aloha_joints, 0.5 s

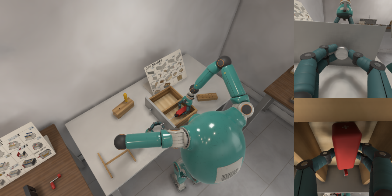R joints 136 34 -140 117 -14 10 9, 365 -16 68, -10 38 -92, -96 -29 -2, 34, tips 0 -22 142, 12 30 148, -12 30 148. L joints 57 86 -107 113 39 58 93, 300 202 69, 29 -96 -2, -96 -29 1, 20, tips 0 18 145, 12 -19 146, -12 -19 146. Torso joints 451. Base. Camera -333 560 1403, 56 -21 -80, -38 -93 -2
[0.988, 1.494, -1.867, 1.964, 0.678, 1.018, 1.629, 0.16, 0.000, 0.018, 0.145, 0.012, -0.019, 0.146, -0.012, -0.019, 0.146, 2.369, 0.599, -2.444, 2.040, -0.250, 0.182, 0.160, 0.27, 0.000, -0.022, 0.142, 0.012, 0.030, 0.148, -0.012, 0.030, 0.148, 0.451, 0.000, 0.000, 0.000]

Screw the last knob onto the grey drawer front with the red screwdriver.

[0.988, 1.490, -1.861, 1.976, 0.686, 1.002, 1.621, 0.04, 0.000, -0.015, 0.127, 0.012, 0.013, 0.130, -0.012, 0.012, 0.131, 2.370, 0.601, -2.443, 2.040, -0.250, 0.184, 0.159, 0.15, 0.000, 0.017, 0.117, 0.012, -0.009, 0.132, -0.012, -0.010, 0.130, 0.451, 0.000, 0.000, 0.000]
